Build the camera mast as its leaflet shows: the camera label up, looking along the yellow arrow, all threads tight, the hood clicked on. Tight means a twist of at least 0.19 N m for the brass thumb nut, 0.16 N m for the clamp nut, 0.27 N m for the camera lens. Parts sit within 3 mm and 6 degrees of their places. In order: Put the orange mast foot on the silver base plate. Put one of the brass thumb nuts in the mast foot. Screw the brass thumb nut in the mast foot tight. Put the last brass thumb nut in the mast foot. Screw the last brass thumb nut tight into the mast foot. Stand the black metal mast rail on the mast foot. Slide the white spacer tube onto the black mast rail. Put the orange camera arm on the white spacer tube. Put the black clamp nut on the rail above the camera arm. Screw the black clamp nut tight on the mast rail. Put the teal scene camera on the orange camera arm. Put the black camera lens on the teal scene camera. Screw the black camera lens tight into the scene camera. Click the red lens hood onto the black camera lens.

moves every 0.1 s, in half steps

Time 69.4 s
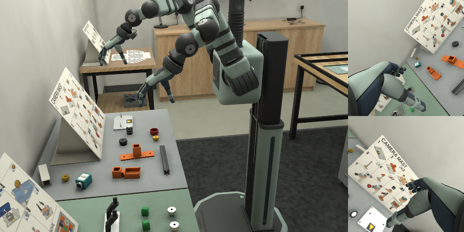C525 R432596598500600500400500492081t513490603i518589604m503590605r489590602e507545647 L482601501500600499600500509081t513510603i518411604m503411605r489410602e526538559

R502498502 L502498502
R502494502 L502494502
R502486504e498488498 L502484504e498488500
R502472504e496472500 L502470504e496472500
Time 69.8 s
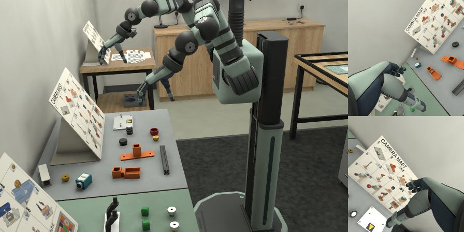C525 R432594598500600500400500492081t513490603i518589604m503590605r489590602e507544647 L482599501500600500600500509081t513510603i518411604m503411605r489410602e526537559

R502460504e496462500 L502458504e496460500
R504452502e500460496 L502450502e500458500
R504448502e501460494 L502448502e502458500
R502450502e500460496 L502450502e502458500
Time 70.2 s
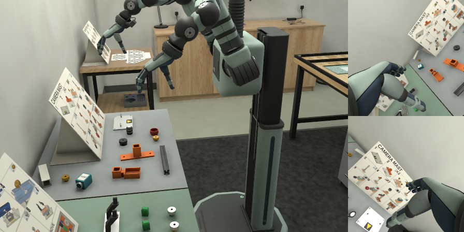C525 R432584598500600500400500492081t513490603i518589604m503590605r489590602e508535647 L482588501500600499600500509081t513510603i518411604m503411605r489410602e526527559

R502454502e498460498 L502456502e500458500
R502458504e498460498 L502458504e498460498
R502460504e498462498 L502460504e496462500
R502460504e498462498 L502460502e496462500
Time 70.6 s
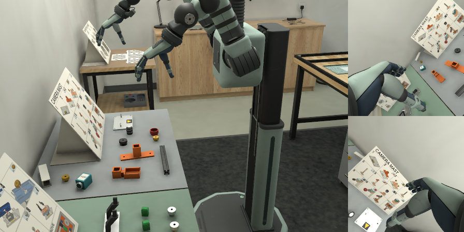C525 R432575598500600500400500492081t513490603i518589604m503590605r489590602e508526647 L482579502500600499600500509081t513510603i518411604m503411605r489410602e527518559

R502458502e498462498 L502458502e498460498
R502456502e498460498 L502456502e498460500
R502458502e498460498 L502456504e498460500
R502460504e496462498 L502458504e498460500
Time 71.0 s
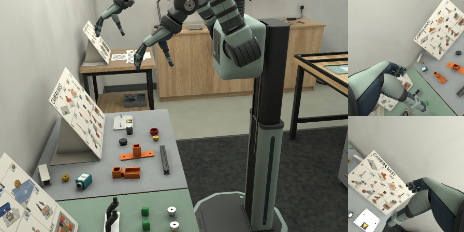C525 R432566597500600500400500492081t513490603i518589604m503590605r489590602e508517646 L482570501500600500600500509081t513510603i518411604m503411605r489410602e527509559

R502464504e494462501 L502464504e494462499
R502474504e492466503 L502474502e490466499
R502488504 L502488502
hold
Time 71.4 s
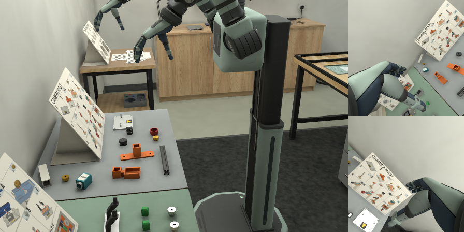C525 R432561598500600500400500492081t513490603i518589604m503590605r489590602e507510647 L482566501501600500600499509081t513510603i518411604m503411605r489410602e526502559

hold
hold
hold
B501501501
B502507504
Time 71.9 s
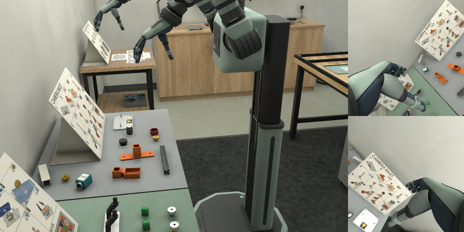C525 R432561598500600500400500492081t513490603i518589604m503590605r489590602e507510647 L483566501500600499600500509081t513510603i518411604m503411605r489410602e526502559

B505515509
B508523515
B510530520
B512537524
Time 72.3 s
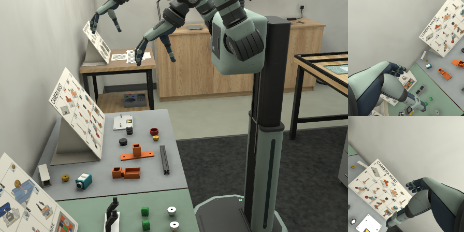C525 R430561583500600499401500488081t513490603i518589604m503590605r489590602e503510635 L485566489501600499599500513081t513510603i518411604m503411605r489410602e526502548

B514544528
B516549532
B517553535
B518556537
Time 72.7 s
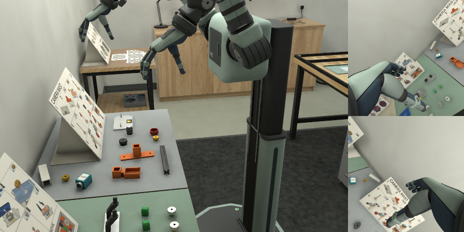C525 R429561548500600500402500479081t513490603i518589604m503590605r489590602e497510607 L492566459501600499597500522081t513510603i518411604m503411605r489410602e527502522

B518559538
B519560538
B519560539
B518559538
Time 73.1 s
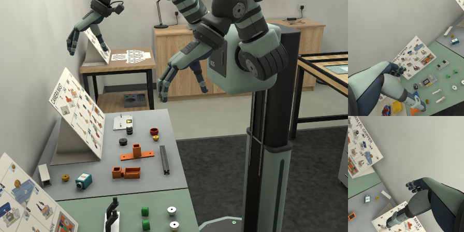C525 R432561504500600500405500467081t513490603i518589604m503590605r489590602e492510571 L505566424501600500594500534081t513510603i518411604m503411605r489410602e533502491

B518556537
B517552534
B516548532
B514543528
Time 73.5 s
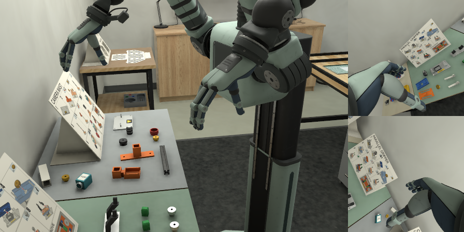C525 R439561465500600500409500458081t513490603i518589604m503590605r489590602e492510539 L520566393501600500590500543081t513510603i518411604m503411605r489410602e540502463

L501496508 B512536523
B509529519
B507522514
B505514509
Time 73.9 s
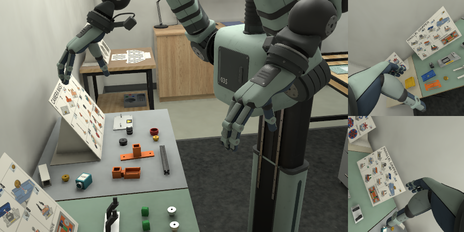C525 R445561444500600500412500452081t513490603i518589604m503590605r489590602e493510521 L530566377501600500587500549081t513510603i518411604m503411605r489410602e546502449

B502506504
hold
hold
hold
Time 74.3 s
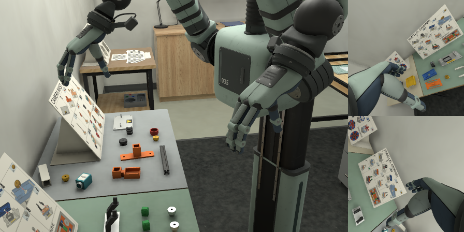C525 R445561443500600500413500452081t513490603i518589604m503590605r489590602e493510519 L531566376501600500587500549081t513510603i518411604m503411605r489410602e547502447

hold
hold
hold
R500498504r500495501
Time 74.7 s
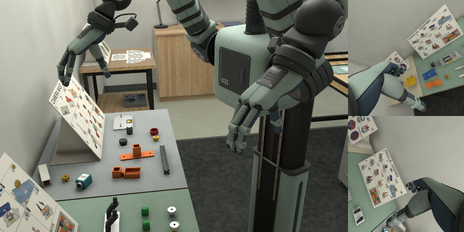C525 R446561442500600500413500452081t513490603i518589604m503590605r489590602e494510518 L532566375501600500587499549081t513510603i518411604m503411605r489410602e547502446

Ri501500500m501500500r500472498
Ri502500500m502500500r501448478
Rr502452460
Rr501472457
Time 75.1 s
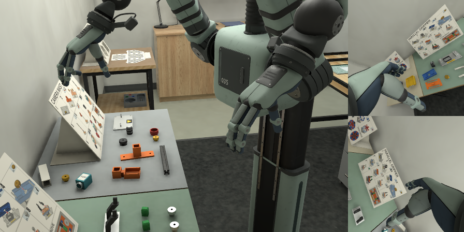C525 R445561442500600500413500452081t513490603i519589604m505590605r491541584e494510518 L532566376501600500587500549081t513510603i518411604m503411605r489410602e547502446

Rr501492475
hold
Rr500500495
R501488512500498500500t500503501i500494501m500497500r500500496
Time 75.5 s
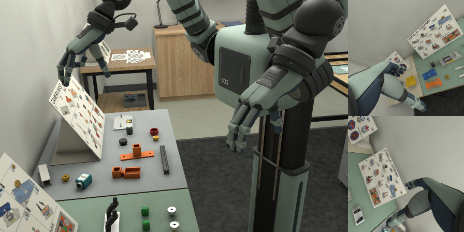C525 R445561442500600500413500452081t513489603i520589604m505590605r492534559e494510518 L532566375501600500587500549081t513510603i518411604m503411605r489410602e547502446

R503468526500492500500t500506501i500491501m500493500
R506476550500484500500t500509501i500488501m500490500
R509518579500474500500t500511501i500489500m500489500
R509558596500468500500t500511500i500489500m500489500
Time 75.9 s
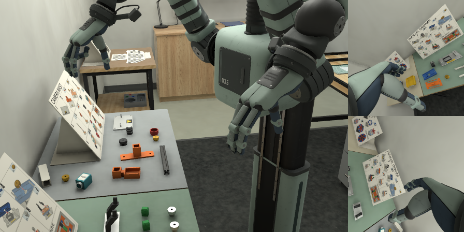C525 R447559451500600500419500442068t513498605i520577606m505580605r492534555e490506532 L532566375501600500587500549081t513510603i518411604m503411605r489410602e547502446

R509578598498466500500t500511500i500491500m500489500
R509584592500468500500t500510500i500496500m500495500 L498498504
R512586587500468500500t500504500i500497500m500495500
R514584585500468498500t500504500m500496500
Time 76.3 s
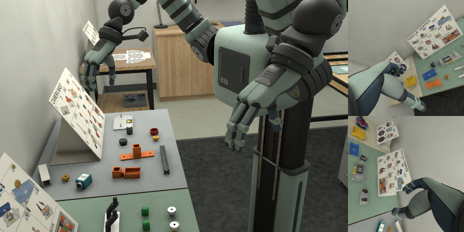C525 R448578472499600499436499423048t513509605i520569605m505571605r492534555e480511557 L531566376501600500587500549081t513510603i518411604m503411605r489410602e547502446

R514584587500470498500t500509499i500494499m500494499r500500499
R510586587502470500500t500499500i500499500m500499500r500501500e469566592
R510586587502468500500t500503500i500498500m500498500r500500501
R510584587500468500500t500497500i500502500m500501500r500500501
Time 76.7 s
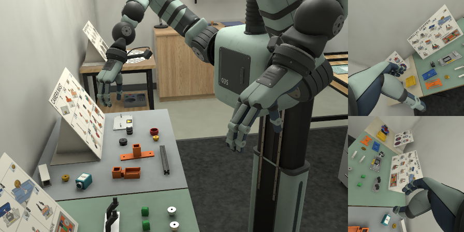C525 R451596490500600500455500411042t513512605i520566605m505567605r492534555e474525577 L531566376501600500587500549081t513510603i518411604m503411605r489410602e547502446

R510584587500468500500
R512584587500468500500
R512584585500468500500
R512584585502468500500
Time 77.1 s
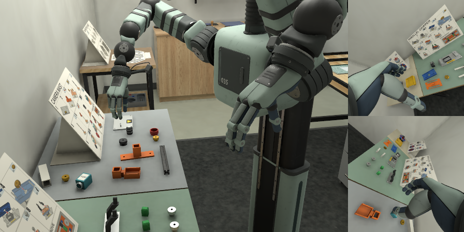C525 R453615509500600499478499402043t513511604i520567605m505567605r492534556e475545597 L531566376501600500587500549081t513510603i518411604m503411605r489410602e547502446

R510582585502470500500
R510584585500470502500
R510584585500468502500
R512586583500468500500
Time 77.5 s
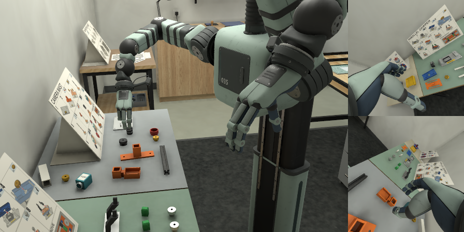C525 R454634528500600499501499400043t513511604i520567605m505567605r492534556e484567610 L531566376501600500587500549081t513510603i518411604m503411605r489410602e547502446

R511588579502470500500
R510584567502476502500
R507570543502484502500
R505550522500490500500
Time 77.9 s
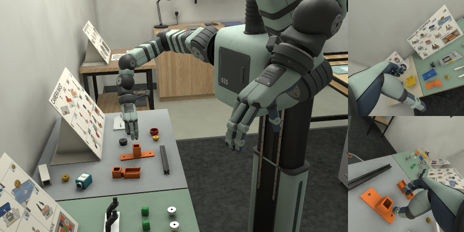C525 R456652542501600500519499402043t513511604i520567605m505567605r492534556e488576612 L531566376501600500587500549081t513510603i518411604m503411605r489410602e547503446

R503530508
R502516502
R502510500
R504508500
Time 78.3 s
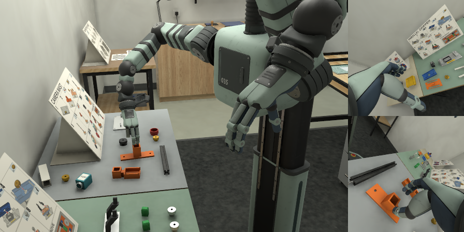C525 R456658543501600499521499402043t513511604i520567605m505567605r492534556e483569609 L531566376501600500587500549081t513510603i518411604m503411605r489410602e547503446

R504504500
R502502500
hold
R502500500
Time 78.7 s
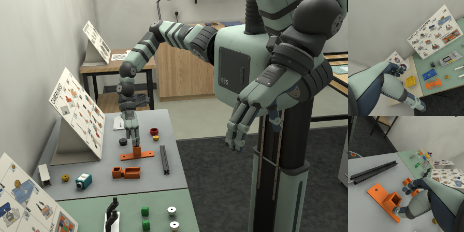C525 R456659543501600500521499402043t513511604i520567605m505567605r492534556e482567608 L531566376501600500587500549081t513510603i518411604m503411605r489410602e547502446

hold
hold
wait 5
R506498499
hold
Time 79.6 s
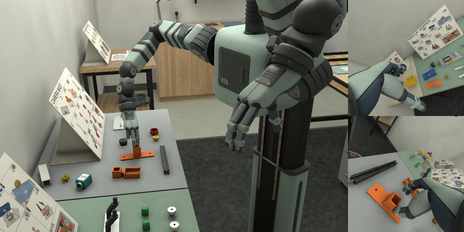C525 R456659543501600499521499402043t513511604i520567605m505567605r492534556e482567608 L531566376501600500587500549081t513510603i518411604m503411605r489410602e547502446

R504496502
hold
hold
R504510502502500500500
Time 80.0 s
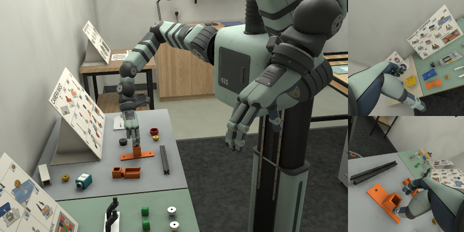C525 R457659543501600499521499402043t513511604i520567605m505567605r492534556e483568609 L531566376501600500587500549081t513510603i518411604m503411605r489410602e547502446

R506520501
R504528500502500500500
R504532498
R504530498
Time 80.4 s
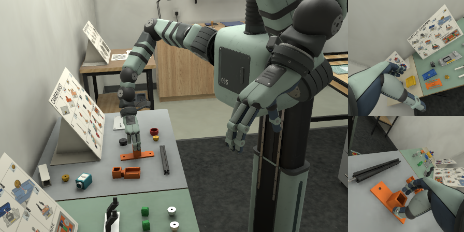C525 R457665543501600501521501402043t513511604i520567605m505567605r492534556e477564604 L531566376501600500587500549081t513510603i518411604m503411605r489410602e547502446

R502522500
R502510500
hold
hold
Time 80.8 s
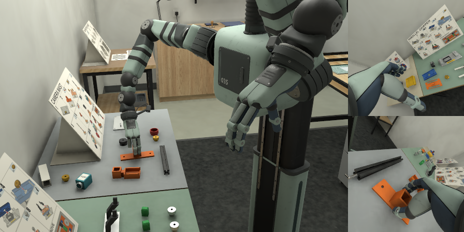C525 R457668543501600501520501402043t513511604i520567605m505567605r492534556e474565602 L531566376501600500587500549081t513510603i518411604m503411605r489410602e547502446

hold
Rt500502500i500499500m500499500
Rt500505500i500495500m500495500
hold
Rt500505500i500495500m500496500
Rt500504500i500496500m500496500
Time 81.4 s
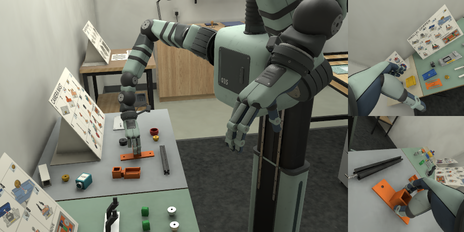C525 R457668543501600501520501402034t513516604i520562605m505563605r492534556e474565602 L531566376501600500587500549081t513510603i518411604m503411605r489410602e547502446

Rt500504500i500496500m500496500
Rt500504500i500496500m500496500
Rt500504500i500496500m500496500
Rt500499500i500501500m500496500
Rt500506499i500498500m500498500r500500499
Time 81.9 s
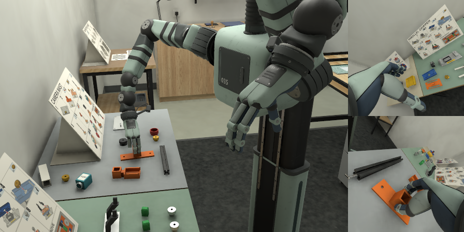C525 R457668543501600501520501402028t513518605i520559605m505558605r492534556e474565602 L531566376501600500587500549081t513510603i518411604m503411605r489410602e547502446

Rt501518495i499492498m500493497r500500498
Rt503529490i499486496m500489495r500500497
Rt503530488i498485495m500487494
Rt503530488i498484495m499486494r500500498
Rr500500498
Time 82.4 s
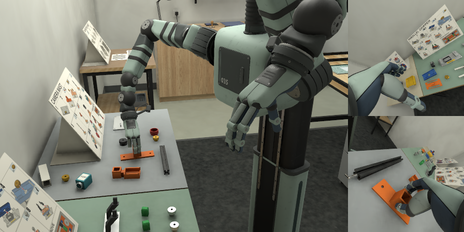C525 R457668543501600501520501402024t513521604i519558605m506558605r492534553e474565602 L531566376501600500587500549081t513510603i518411604m503411605r489410602e547502446

Rr500500498
Rr500500498
R502492502500502500500
R498468504502504500500r500500498
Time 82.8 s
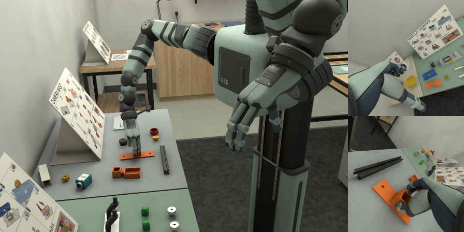C525 R457668544501600501520501402024t513521604i519558605m505558605r492534551e475565602 L531566376501600500587500549081t513510603i518411604m503411605r489410602e547502446

R495442507504510500500e554522548
R480438514508528499500e573564556
R465446528514548496500r500501498e565582541
R456464554512558497500e564582527
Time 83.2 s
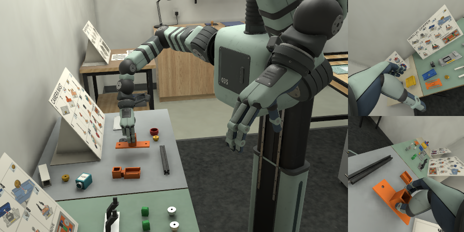C525 R452656547503600506500506400024t513521604i519558605m505558605r492534549e489576612 L532566376501600500587500549081t513510603i518411604m503411605r489410602e547502446

R453480578508562499500e569578520
R460490601500560504500e579564519
R465490617495556509500r500501499e580552515
R471488626493552511500e580542511
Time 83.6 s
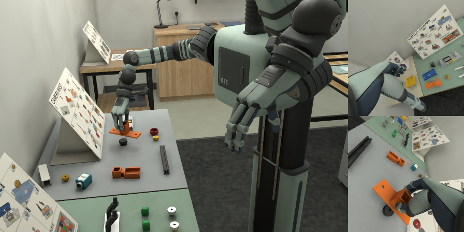C525 R442653567504600505457506410024t513521604i519558605m505558605r492535547e506591617 L531566376501600500587499549081t513510603i518411604m503411605r489410602e547502446

R473486626493550513500e567528506
R474486624495552511500e555520502
R474484622495558509500e542516499
R477482611496560504500e530510500
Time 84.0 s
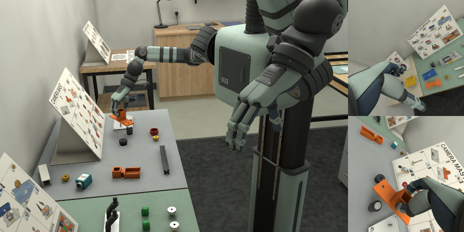C525 R436650594497600499424497435024t513521604i519558605m505558605r492536547e518597617 L531566376501600500587500549081t513510603i518411604m503411605r489410602e547502446

R479482599498562500500e518506500
R482488591500564496500e508502499
R485496580501562494500
R491516557502546496500
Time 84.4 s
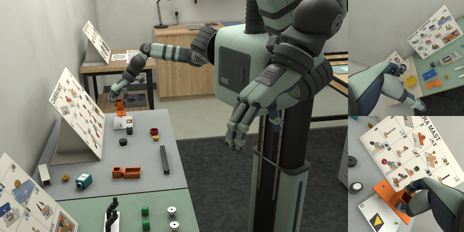C525 R432649615499600500403499476024t513521604i519558605m505558605r492536547e520597617 L531566376501600500587500549081t513510603i518411604m503411605r489410602e547502446

R494532535502528498500
R498532516500514498500
R500520504
R502512500t502529488
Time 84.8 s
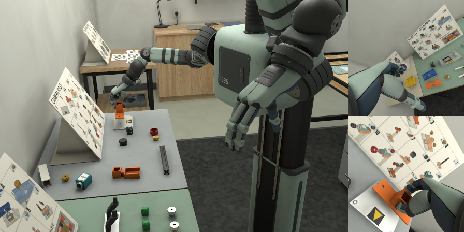C525 R431655620501600500401501489024t513521604i519558605m505558605r492536547e520599617 L531566376501600500587500549081t513510603i518411604m503411605r489410602e547502446

R502508498
R502506498
R502504500
R504502500
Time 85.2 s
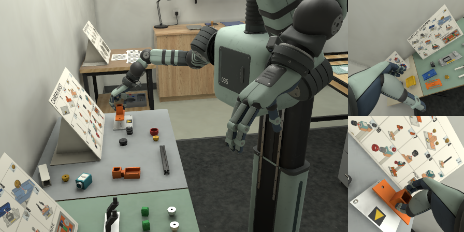C525 R431657620501600500401501489024t512521604i519558605m505558605r492536547e520599616 L531566376501600500587500549081t513510603i518411604m503411605r489410602e547502446

hold
R502500500
R502500500
hold
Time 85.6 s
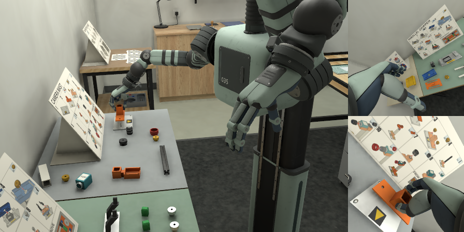C525 R431658620501600500401501489024t512521604i519558605m505558605r492536547e520599616 L531566376501600500587500549081t513510603i518411604m503411605r489410602e547502446

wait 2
R504500498500500502500
R504504496498500502500
R504506496496498502500e501514494
R504508498e501512494
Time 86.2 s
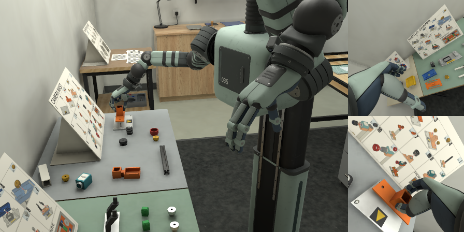C525 R431659619499600499401499488024t512521604i519558605m505558605r492536547e520601616 L531566376501600500587500549081t513510603i518411604m503411605r489410602e547502446

R504510500
R502508500
R502508498
R502508498
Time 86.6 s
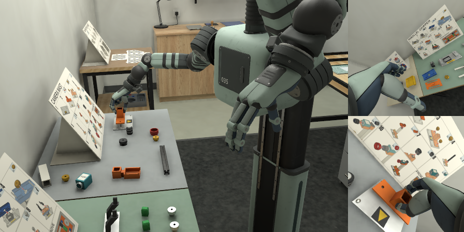C525 R431661619499600498401499488024t512521604i519558605m505558605r492536547e520602615 L531566376501600500587500549081t513510603i518411604m503411605r489410602e547502446

R502510500
R504510500
R504510500
R502508500
